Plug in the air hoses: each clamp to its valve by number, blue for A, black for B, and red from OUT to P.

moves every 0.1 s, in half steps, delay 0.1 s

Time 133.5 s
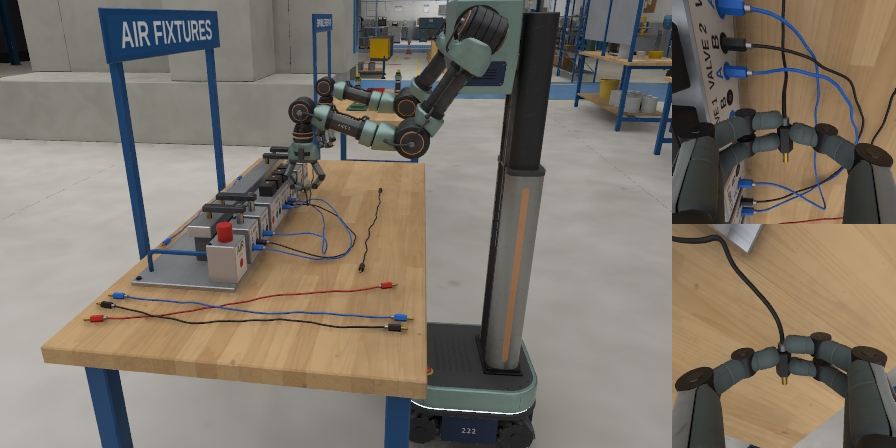C522 R492621758499600500453499588005t500487629i512508630m488511630e570577741 L477621621499600500599501485006t500513630i512491631m488490631e554581609

L502484500
R502494498 Lt500491494i500507496m500509495
R502498498
Lt500490494i500508496m500510495
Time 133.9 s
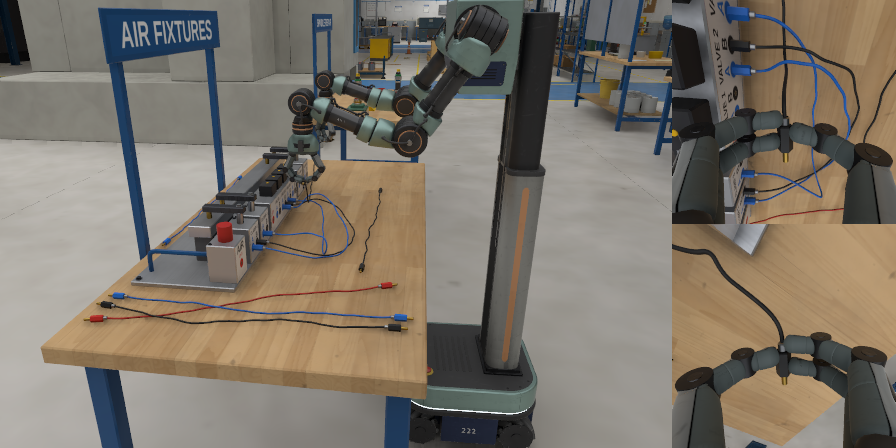C522 R492617758499600500453500588005t500487629i512508630m488511630e569576742 L477617622500600500599500485006t500513630i512491631m488490631e553580610

B500503500
Lt500489493i500509495m500511494 B497512500
B492526500
Lt500488492i500509494m500511493 B489537500
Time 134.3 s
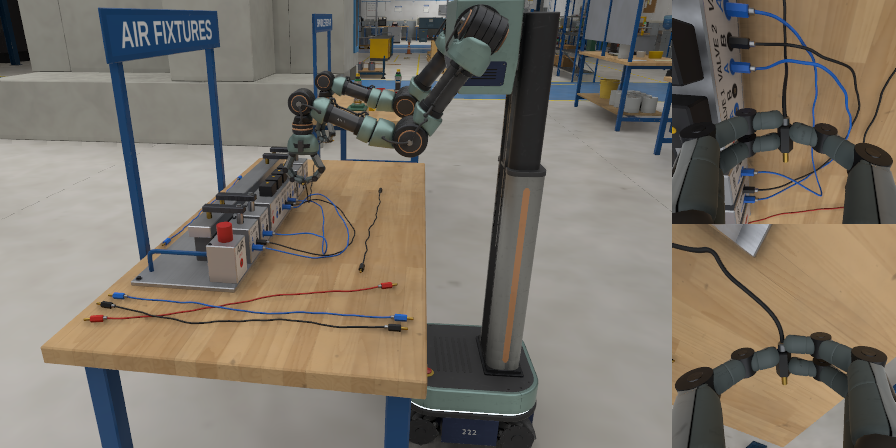C522 R492618756500600500453500588005t500487629i512508630m488511630e569576740 L477617620500600500599500485006t500513630i512491631m488490631e553580608

R505490486502500500500 B489537501
Lt500487491i500510493m500512492 B493525501
hold
Lt500486490i500511493m500513492
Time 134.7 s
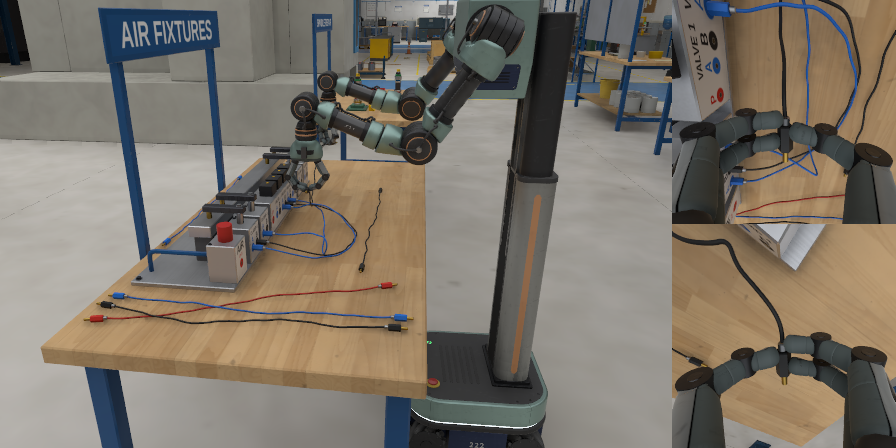C522 R495615739500600502453498588005t500487629i512508630m488511630e571576725 L480617602499600501599501486006t500513630i512491630m488490631e556581594

hold
hold
Lt500484489m500514491
hold
